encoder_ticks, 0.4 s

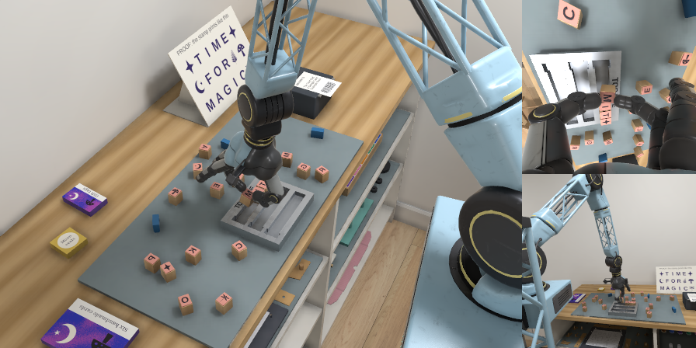R joints 30 44 0 124 12 2 -30, 555 -281 72, 17 -8 -98, 96 -21 18, 18, tips 0 -24 158, 30 107 171, 0 18 160, -30 106 171. Torso joints 663. Base. Camera 199 599 996, 26 -69 -67, -94 -35 0
2391,2543,2052,3459,2190,2067,1709,18,0,-24,158,30,107,171,0,18,160,-30,106,171,663,0,0,2048

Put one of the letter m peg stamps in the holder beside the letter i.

2433,2549,2080,3461,2156,2060,1674,4,0,-21,157,30,107,171,0,14,158,-30,106,171,663,0,0,2048
